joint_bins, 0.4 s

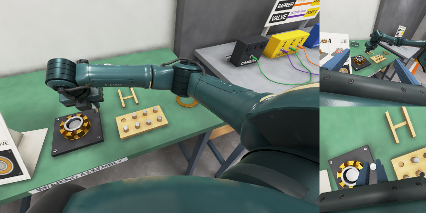R joints 70 12 -74 88 -135 99 86, 535 -30 101, 39 -14 -91, -32 -95 1, 17. L joints -24 35 62 131 130 -78 139, 288 317 309, 56 -83 -7, -83 -56 3, 110. Torso joints 431. Base. Head -31 48. Camera 97 -41 497, 57 -35 -74, -52 -85 0

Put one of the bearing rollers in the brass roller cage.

135 83 124 59 121 123 149 20 128 128 128 128 128 128 128 255 128 128 128 128 128 128
